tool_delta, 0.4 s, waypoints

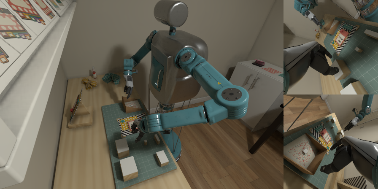R -97 608 838, -31 94 -11, 34 0 -94, 47, tips 15 4 124, 15 89 125, 6 43 74. L -18 607 463, -33 94 -12, 33 0 -94, 26, tips 15 -18 125, 15 -75 125, 7 -43 74. Base. Camera 1550, 2 59 81, 100 -3 0

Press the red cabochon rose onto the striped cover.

done
